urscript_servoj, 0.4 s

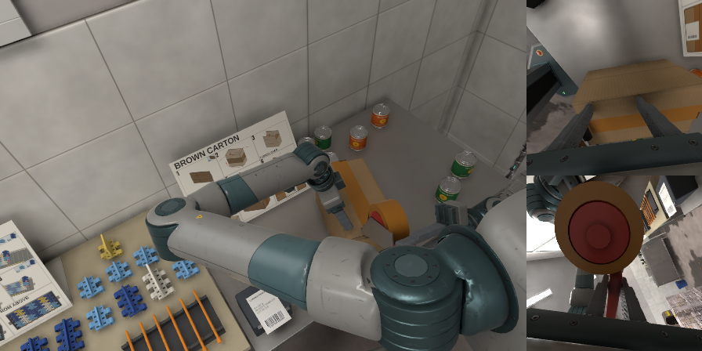R joints -2 29 -44 131 104 -42 -128, 250 87 329, -12 98 15, -59 5 -80, 23. L joints 69 46 -92 120 76 -64 -21, 476 121 194, -3 -35 -94, 100 -9 0, 90. Torso joints 871. Base. Camera -62 427 1077, 64 -12 -76, -30 -95 -10
servoj([-0.0369, 0.5114, -0.7702, 2.2878, 1.8131, -0.7360, -2.2423]) # right
rq_move(210) # right
servoj([1.2078, 0.8030, -1.6063, 2.0967, 1.3282, -1.1085, -0.3729]) # left
rq_move(75) # left
set_torso([0.871])
set_base([0.000, 0.000, 0.0000])

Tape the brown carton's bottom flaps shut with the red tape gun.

servoj([-0.0857, 0.5200, -0.7940, 2.2903, 1.8054, -0.7249, -2.3001]) # right
rq_move(255) # right
servoj([1.2013, 0.8002, -1.6107, 2.0909, 1.3182, -1.1057, -0.3720]) # left
set_base([0.000, 0.000, 0.0001])
